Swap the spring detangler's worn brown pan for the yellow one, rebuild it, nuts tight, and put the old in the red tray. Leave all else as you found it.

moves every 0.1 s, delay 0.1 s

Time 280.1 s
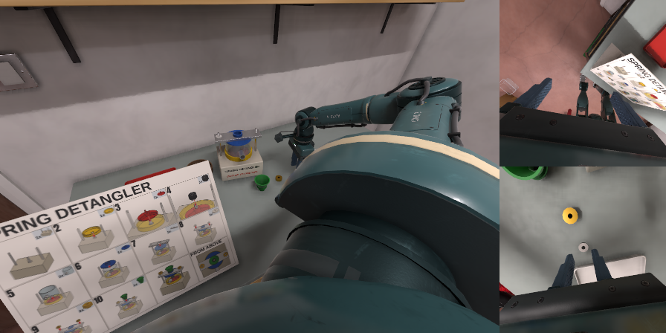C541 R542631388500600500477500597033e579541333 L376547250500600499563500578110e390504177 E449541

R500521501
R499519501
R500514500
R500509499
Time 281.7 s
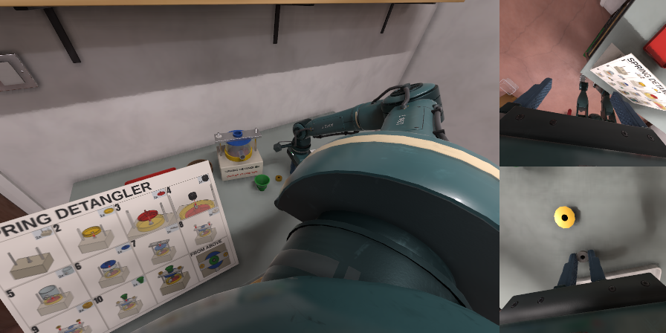C541 R542642388500600500477500597021e575544336 L376547250500600499563500578110e390504177 E449541

R499474501
R494462503
R488456505
R480458509
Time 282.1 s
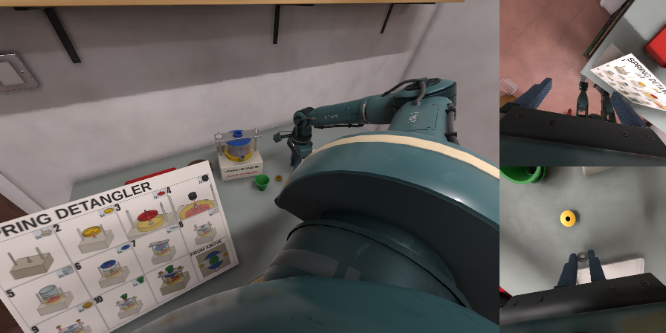C541 R540629389500600500477500597021e578542334 L376547250500600499563500578110e389504177 E449541

R473462513
R468464515
R467465516
R467466515
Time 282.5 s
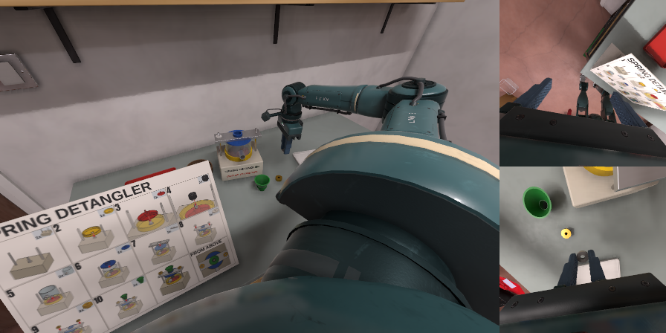C541 R528612395500600500477500597021e575543337 L376547250500600499563500578110e390504177 E449541

R466467515
R466467516500499500500
R467467516
R467471516e464498516
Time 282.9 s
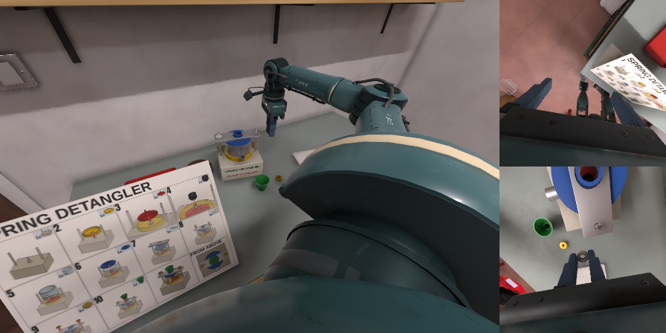C541 R513597402500600500476500597021e563547344 L376547250500600499563500578110e390504177 E449541

R468479515
R479497510
R491515504
R499515501
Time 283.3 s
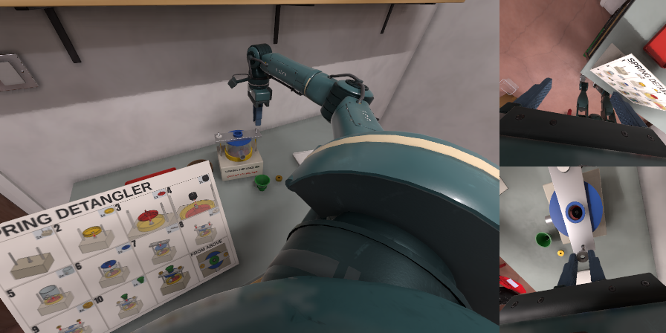C541 R502592408500600500476500597021e549547350 L376547250500600499563500578110e390504177 E449541

R500506500
hold
hold
hold
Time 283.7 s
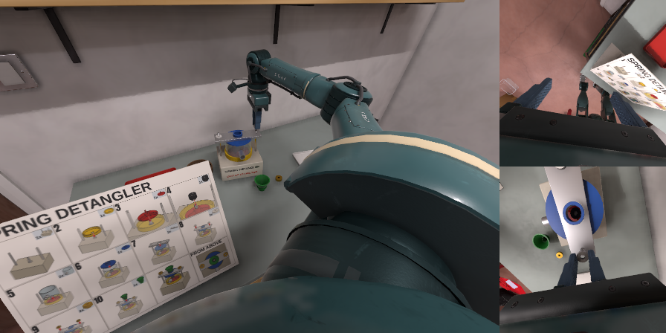C541 R502595408500600500476500597021e549548349 L376547250500600499563500578110e390504177 E449541

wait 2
R500501500
R500503500
R500505500
R500506500
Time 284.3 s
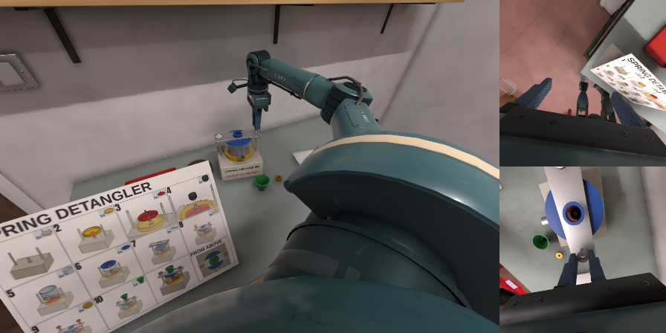C541 R502596408500600500476500597021e548548349 L376547250500600499563500578110e390504177 E449541

R500505500
R500505500
R500505500
R500505500
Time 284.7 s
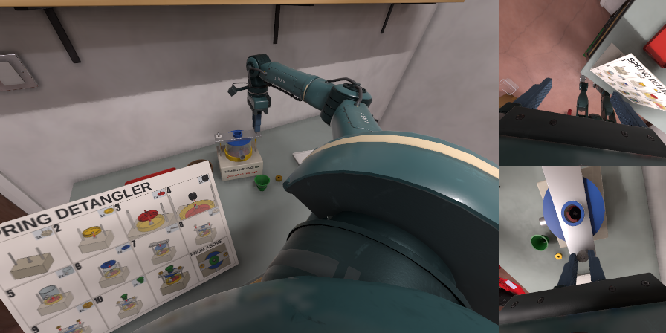C541 R502598408500600500476500597021e549549349 L376547250500600499563500578110e390504177 E449541

R500505500
R500506500
R500506500
R500505500
